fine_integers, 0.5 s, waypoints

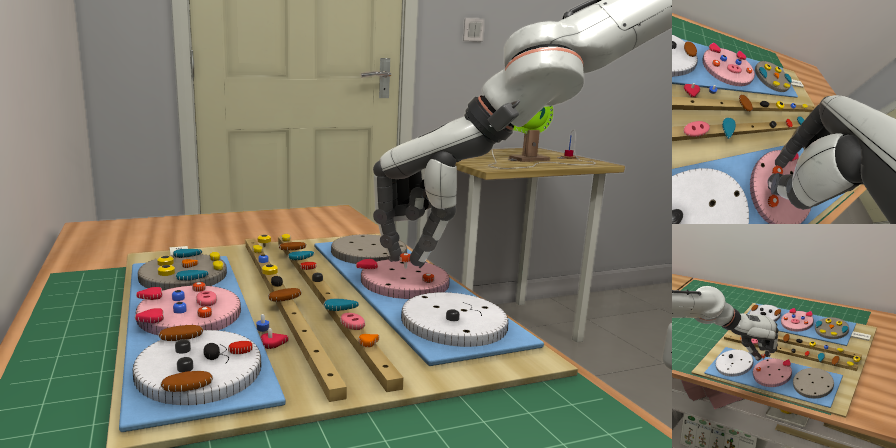R 585 -188 80, 6 -5 -100, 71 -70 8, 3, tips 21 48 177, 23 80 179, 9 63 92, -14 59 82, -31 59 74. Base. Camera 909 497 321, -30 -92 -26, -95 31 1
58525,-18817,8040,28340,11799,499,255,2115,4801,17696,2254,8040,17897,944,6333,9162,-1441,5937,8207,-3072,5877,7402,0,0,0

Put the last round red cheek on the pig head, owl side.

55670,-25237,7837,26872,14735,667,0,2188,5635,17493,2364,7335,17662,939,6313,9164,-1465,5975,8196,-2992,5829,7424,-4,-1,-1
